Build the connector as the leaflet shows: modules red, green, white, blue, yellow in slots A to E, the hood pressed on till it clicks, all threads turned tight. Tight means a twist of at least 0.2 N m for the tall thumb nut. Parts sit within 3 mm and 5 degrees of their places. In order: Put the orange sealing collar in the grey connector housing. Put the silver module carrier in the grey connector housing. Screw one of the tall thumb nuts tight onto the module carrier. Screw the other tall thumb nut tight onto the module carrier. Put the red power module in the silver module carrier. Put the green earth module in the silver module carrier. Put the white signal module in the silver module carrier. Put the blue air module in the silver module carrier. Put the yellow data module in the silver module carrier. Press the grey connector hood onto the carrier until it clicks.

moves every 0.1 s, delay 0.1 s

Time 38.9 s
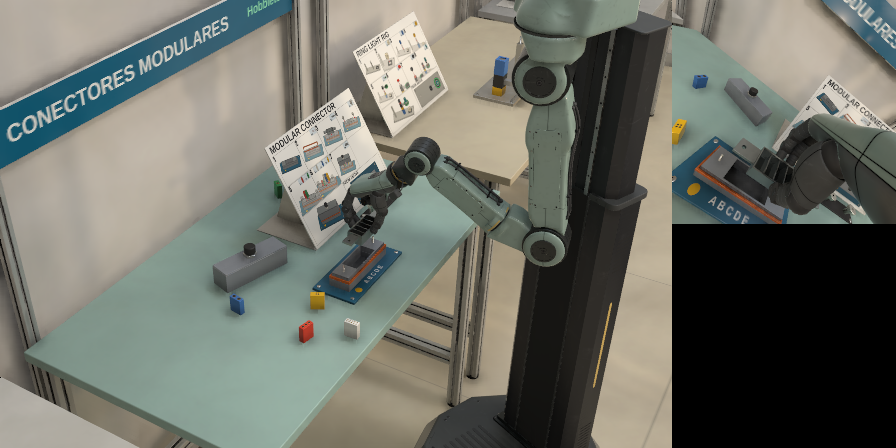C533 R515806704497600503415496553035t520530648i531584650m508584649r487551568e617789665

R498519496498499499500
R501509499499500500500
hold
hold
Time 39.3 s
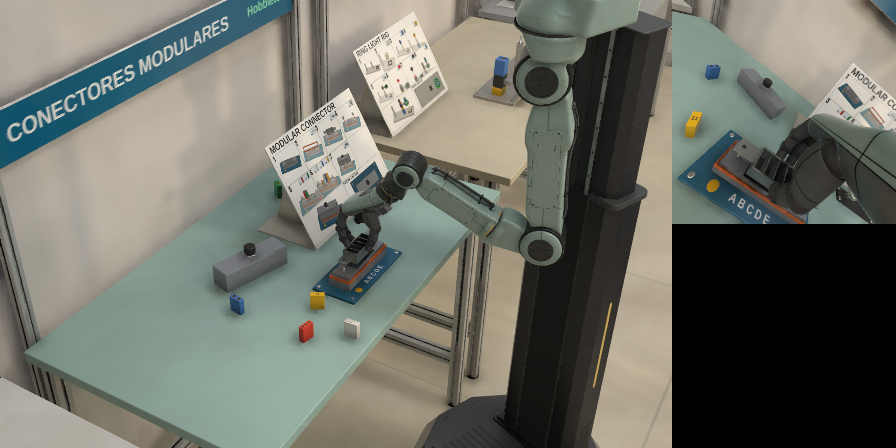C533 R513814701501600500415501552035t520530648i531584650m508584649r487551568e616789666

hold
R500501501
R500503501
R500504501
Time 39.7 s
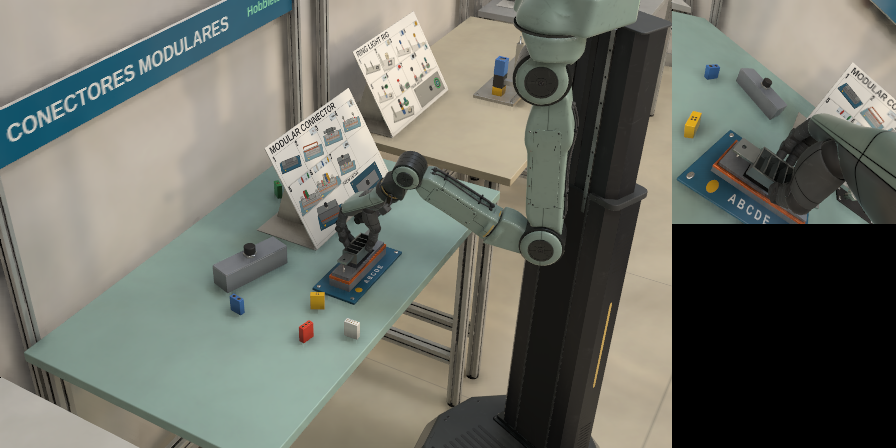C533 R512815701501600500415501552035t520530648i531584650m508584649r487551568e616789666

R500504500501500500500
R500504500
R500504500
R500505500
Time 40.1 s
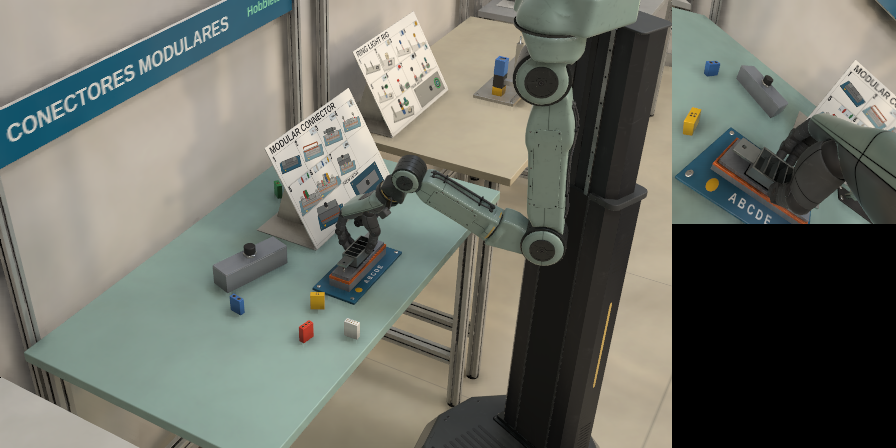C533 R512817701501600500415501552035t520530648i531584650m508584649r487551568e617789666

R501505500
R501505500
R500505500
R500505500
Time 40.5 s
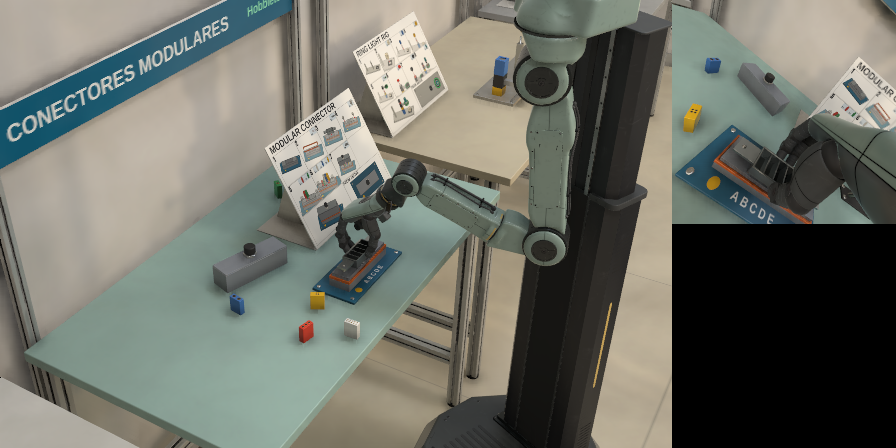C533 R512820701501600500415501552035t520530648i531584650m508584649r487551568e618789665

R500504500
R500502500
hold
Rt500521495
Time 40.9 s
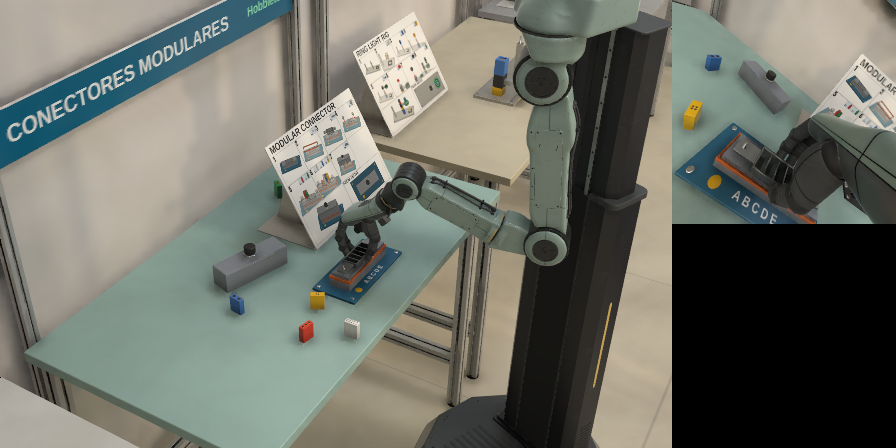C533 R512822701501600501415501552035t520529648i531584650m508584649r487551568e619789665

hold
R501501500t500518496i499491498m499492498
Rt500508498i500496499m500497499
Rt501500500i500501500m501500500
R500502500t500499500m500501500
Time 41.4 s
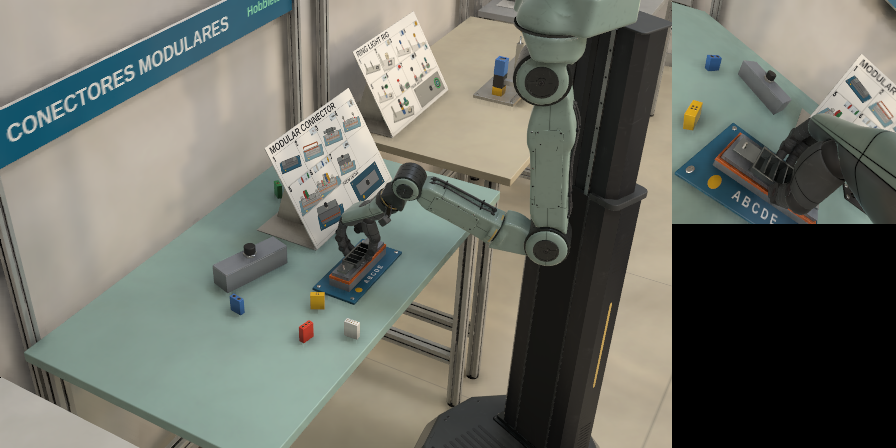C533 R512822701501600501415500552036t520529648i531584650m508584649r487551568e619789665

R500502500i500501500
Rt500500499i500501500m500501500
R500500500i500501500m500502500
R501489502i500501500
R501476504500502501500i500501500
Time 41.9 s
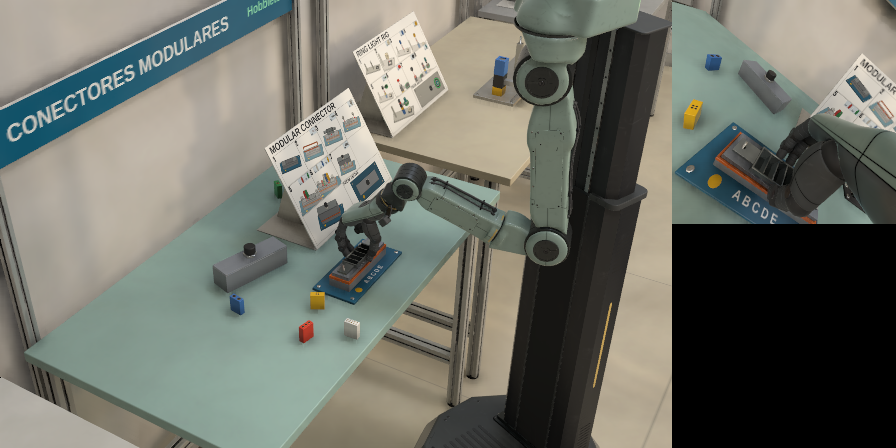C533 R513821701501600501415501552040t520527648i531586650m509587649r487551568e619789665

R505469512502506504500t500499500r500499502
R509469520504511506500t500499501r500498506
R511477526504514508500r500499506
R511487529504515509500r500499507
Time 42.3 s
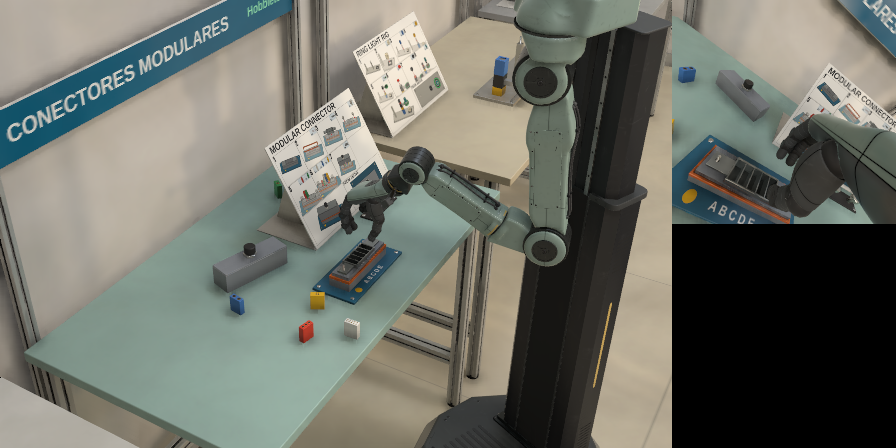C533 R515808708494600504422492562042t520526648i531587650m509587649r487550572e619789665

R511494531504516509500t499499500r500499506
R512496533503517508500
R512498536502517507500r500500502
R512501538502517506500r500500501
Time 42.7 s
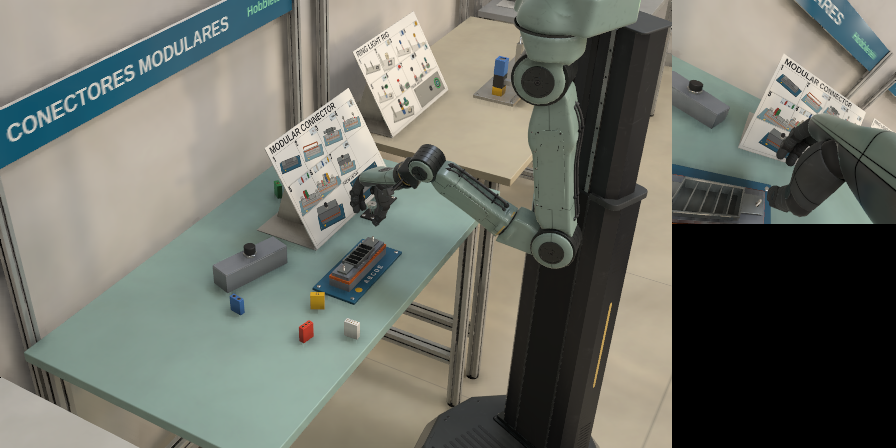C533 R519805723483598511441481578043t519525649i531587650m509587649r487549579e623788661

R511503540501518504500
R511504541500519503500
R510505541499519503500
R510506541498518502500
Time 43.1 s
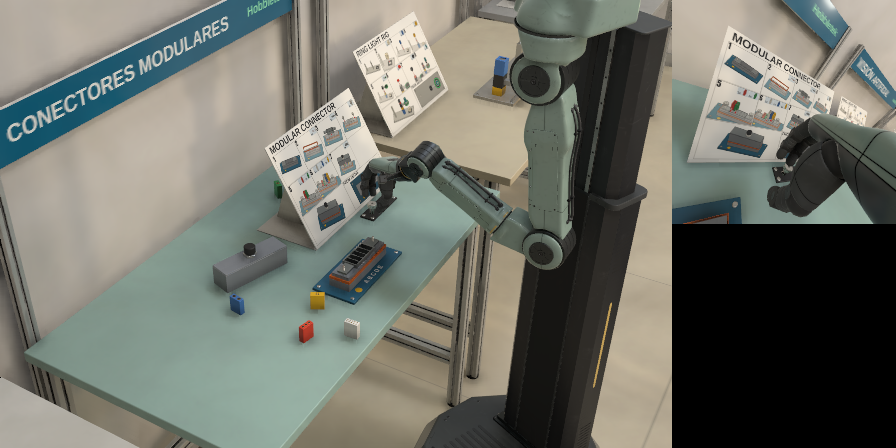C533 R524806740480597516465478591043t519525649i531587650m509587649r487549579e619789661

R510507542497518500500
R509508541496519499500
R508507540496518498500
R507507539495517497500
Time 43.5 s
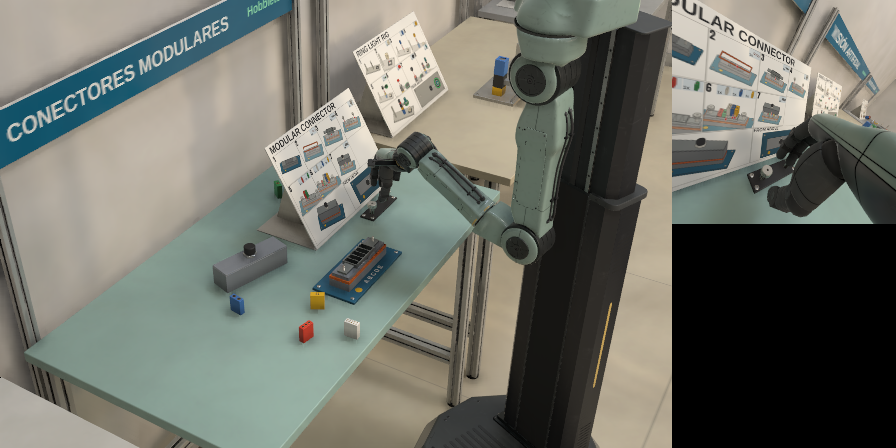C533 R529810758483597515492484598043t519525649i531587650m509587649r487549579e608790667

R507507537494517496500
R506506535493517495500
R506506533492516494500
R505507531492515494500
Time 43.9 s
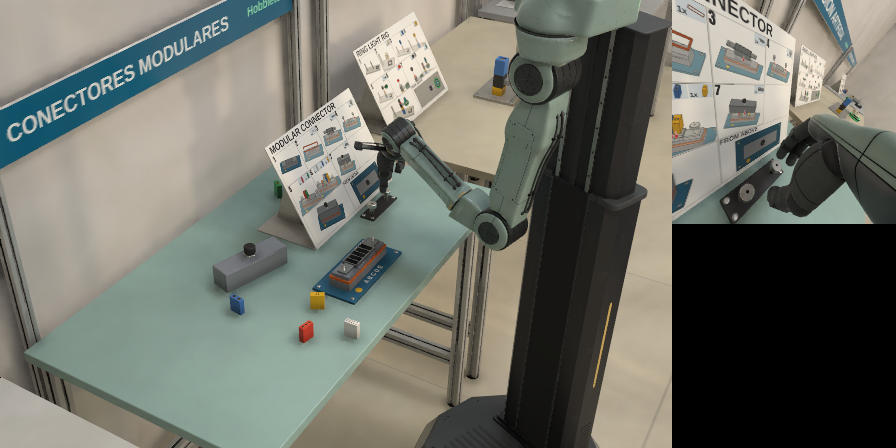C533 R532813774492599508516494598043t519525649i531587650m509587649r487549579e595789680

R504509525494512495500
R503511517497509496500
R501508508499505497500
hold
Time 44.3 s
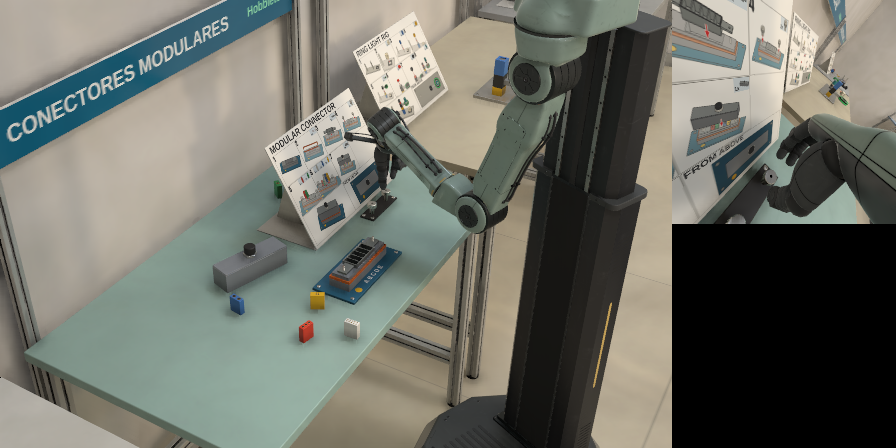C533 R534817783499600500532500595043t519525649i531587650m509587649r487549579e585785692

R500500500500500500500
hold
R500501500t500501500
R501510500t500504500i499496500m500496500
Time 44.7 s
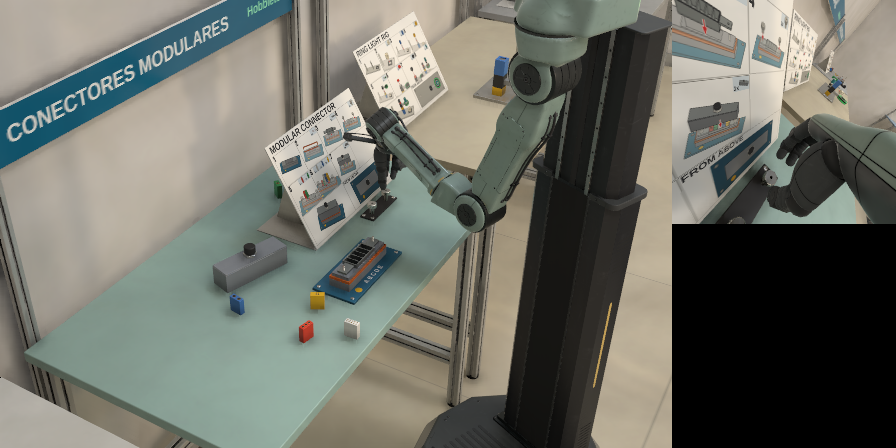C533 R534817784500600500533500594043t519525649i531587650m509587649r487549579e584785693

R501522500t500505500
R501524500t500504500i500496500m500496500
R501519500t500504500i500496500m500496500
R501510500t500504500i500496500m500496500
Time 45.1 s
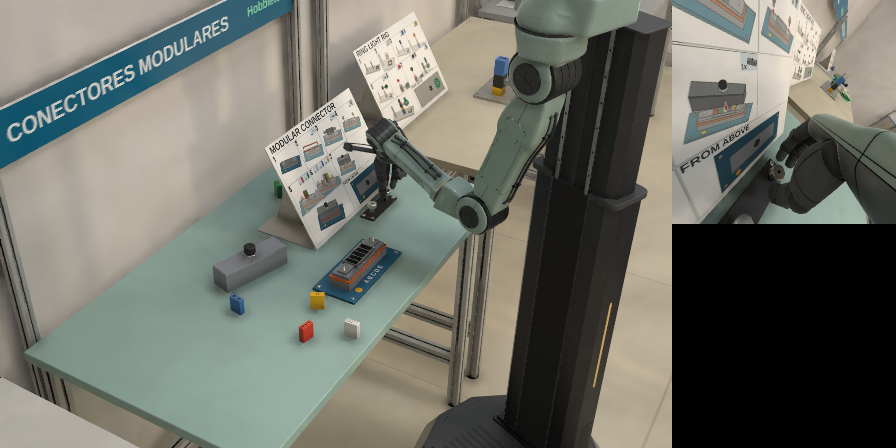C533 R534826784500600500533500595033t519530649i531583650m509583649r487549579e585785692

R500503500t500504500i500496500m500496500
R500500500t500504500i500496500m500496500
Rt500504500i500496500m500496500
Rt500504500i500496500m500496500
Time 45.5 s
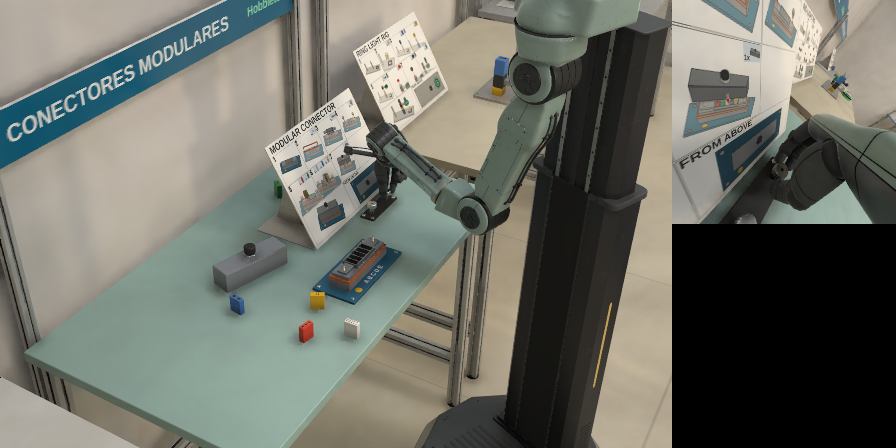C533 R534827784500600500533500595023t520535649i531577650m508577649r487549579e586785691

Rt500504500i500495500m500496500
Rt500499500i500501500m500496500
Ri500501500m500496501
Rt500503499i500498499m499500500
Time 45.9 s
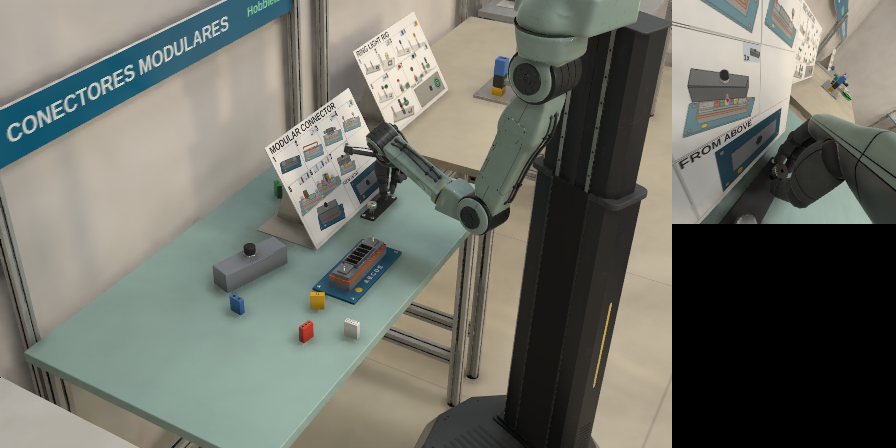C533 R534827784500600500533500595020t519536649i531576650m509573650r487549579e586785691

Rt500508498i499495499m499499499r500500499
Rr500500496
R500498500t501506499m500498499
R500495500t501507499i500495499m500497499r500500496
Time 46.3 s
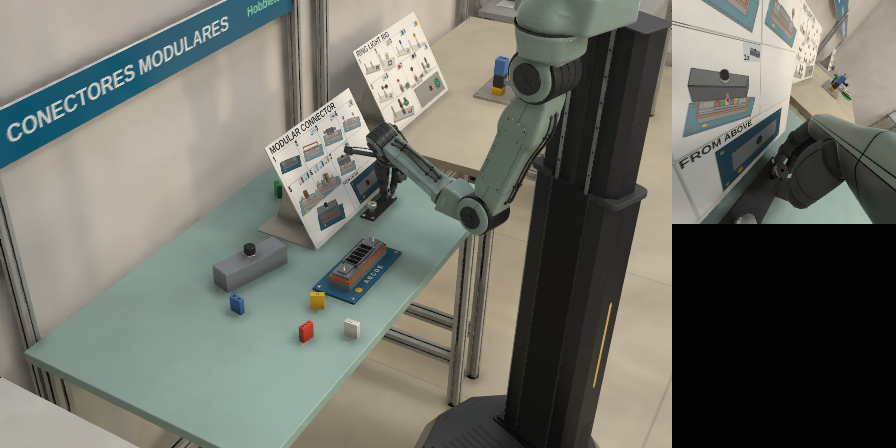C533 R534827784500600500533500595017t519538648i531575650m508573650r487549577e586785691

R500491500t501508499i499494499r500500497
R500488500t501508498r500500497
R499482498501499500500i499494498r500501497
R499476495501498501500r500501497
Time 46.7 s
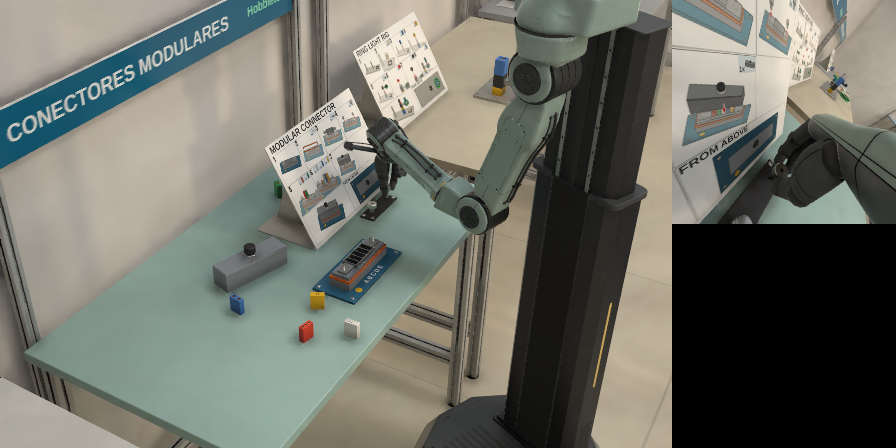C533 R534823784500600500533500595016t519538649i531575651m508572650r487549573e585785692

R497473485503494503500t501509498r500501497
R494473473505490505500t502510497i499493498m500497498r500501497
R492479466507487506500t502511497m500496498
R491488463508486506500r500501498
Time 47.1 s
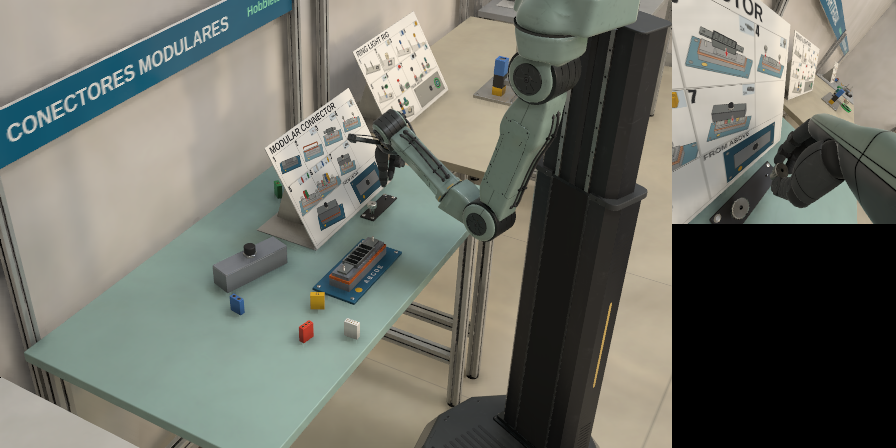C533 R532811776494600506522495597016t519538648i531574650m508572649r487550569e589787687

R490493461508485505500r500501499
R489494460507485504500
R488494459506484503500
R487494457505483503500
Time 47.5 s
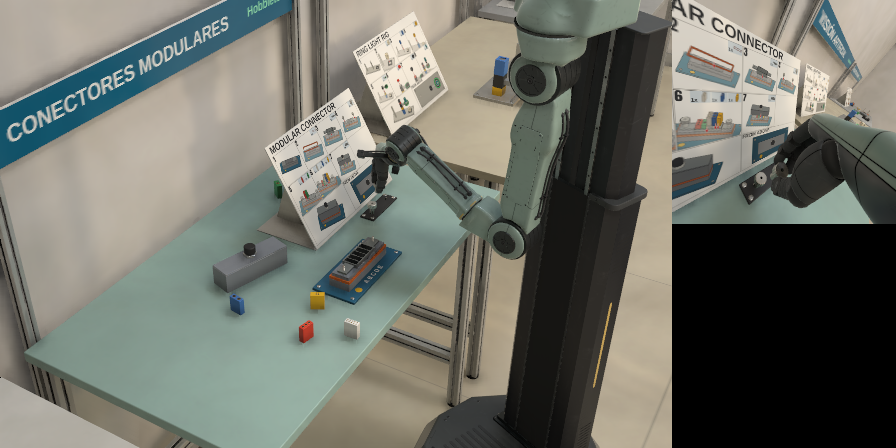C533 R527807759485598516500484599015t519538648i531575650m508572649r487551567e601790673

R487493456504483502500
R486493455503483501500
R485494455502482499500
R485495455501482498500
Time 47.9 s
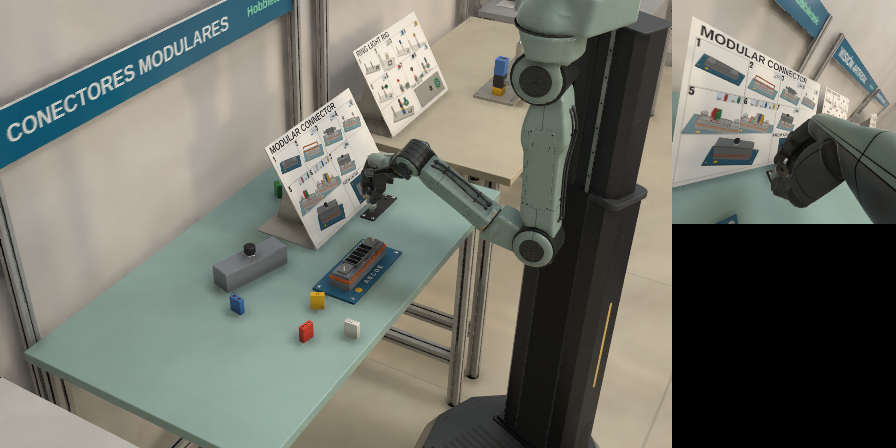C533 R521804740479596518476477594015t519538648i531575650m508572649r487551567e613789665

R485497455500483498500
R485498455499483497500i498492497m500497499
R485498456499482496500
R485498457499482495500
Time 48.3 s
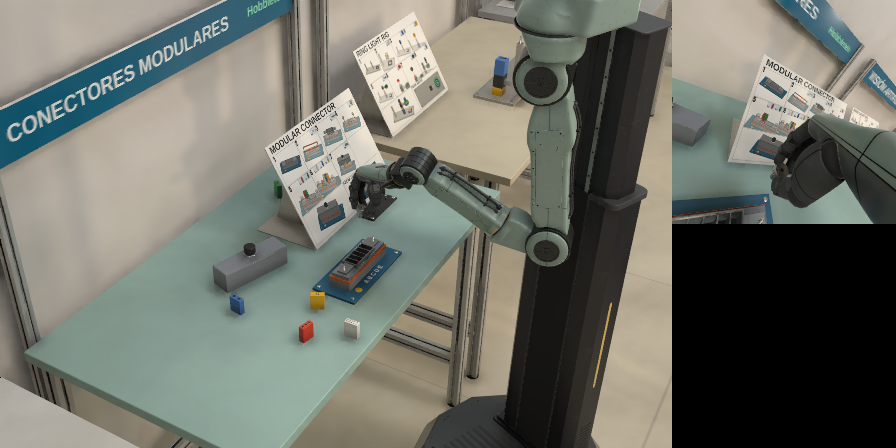C533 R515802720480597514451478584015t519538648i531574650m508572649r487551567e620789664

R486499459498483494500
R485499461497484493500
R485500463496484492500
R486501465495485491500
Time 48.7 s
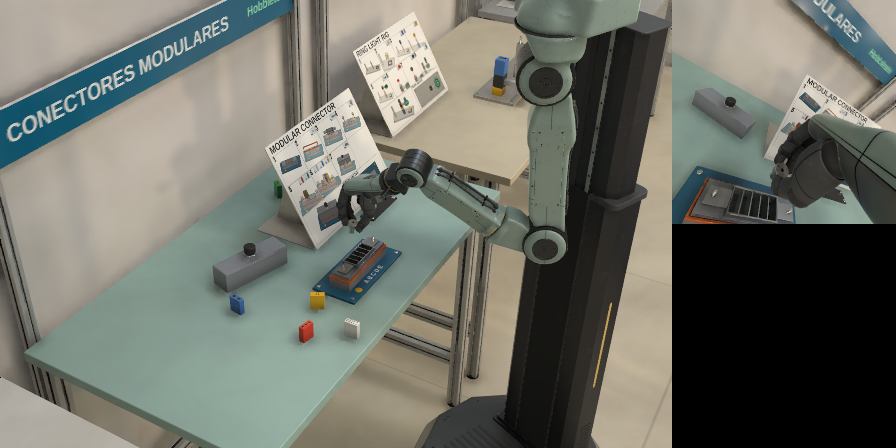C533 R509802702486599508430485570016t519538648i531574650m508572649r487551567e617789667

R487506467495486491500
R487513469495486491500
R491519477496490493500
R495520488498494497500m500498500
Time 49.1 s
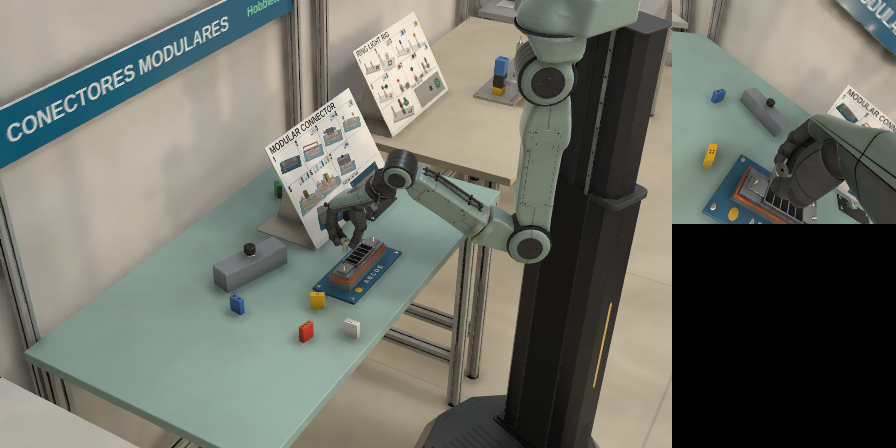C533 R504805688499600500416499554016t519538648i531575650m508572649r487551567e608790669

R498514496
R500505499499500500500
hold
hold
